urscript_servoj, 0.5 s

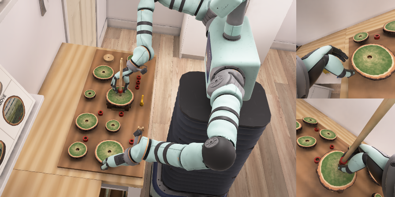R joints 104 37 -111 114 47 -55 146, 453 26 84, -6 33 -94, 99 13 -1, 19, tips 13 24 105, 20 55 105, 5 56 105. L joints 48 100 -79 122 27 -34 128, 429 396 55, 15 -31 -94, -90 -43 0, 38, tips 13 -14 104, 17 -65 105, 3 -65 105. Torso joints 244. Base. Camera 347 1019 1083, -2 -69 -72, -99 -8 10
servoj([1.8086, 0.6398, -1.9423, 1.9903, 0.8282, -0.9651, 2.5553]) # right
rq_move(194) # right
set_thumb([0.013, 0.024, 0.105]) # right
set_index([0.020, 0.055, 0.105]) # right
set_middle([0.005, 0.056, 0.105]) # right
servoj([0.8420, 1.7421, -1.3853, 2.1210, 0.4773, -0.5928, 2.2264]) # left
rq_move(134) # left
set_thumb([0.013, -0.014, 0.104]) # left
set_index([0.017, -0.065, 0.105]) # left
set_middle([0.003, -0.065, 0.105]) # left
set_torso([0.244])
set_base([0.000, 0.000, 0.0000])

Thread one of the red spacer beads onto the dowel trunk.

servoj([1.7685, 0.6265, -1.9402, 1.9702, 0.7934, -0.9748, 2.5628]) # right
rq_move(199) # right
set_thumb([0.013, 0.025, 0.105]) # right
set_index([0.020, 0.054, 0.105]) # right
set_middle([0.005, 0.055, 0.104]) # right
servoj([0.8425, 1.7447, -1.3850, 2.1231, 0.4790, -0.5921, 2.2255]) # left
set_thumb([0.013, -0.013, 0.105]) # left
set_index([0.018, -0.065, 0.105]) # left
